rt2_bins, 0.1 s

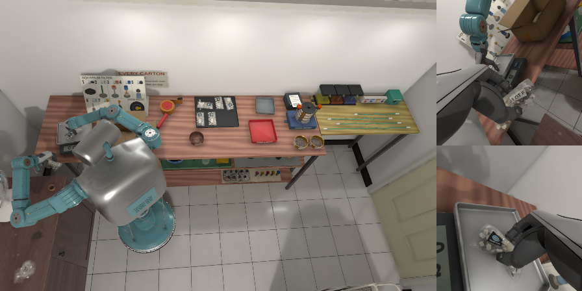R 624 25 55, 0 0 -100, 99 14 0, 18, tips 15 25 124, 21 58 126, 4 58 126. L 441 235 140, 0 0 -100, -45 89 0, 24, tips 16 -25 124, 21 -62 125, 4 -64 125. Base. Camera -668 135 1734, 29 -40 -87, -70 -71 10

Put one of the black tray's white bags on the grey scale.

0 128 128 128 128 128 128 198 128 122 129 129 137 129 128 136 129 128 128 128 128 128 128 231 128 128 128 128 128 128 128 128 128 128 128 128
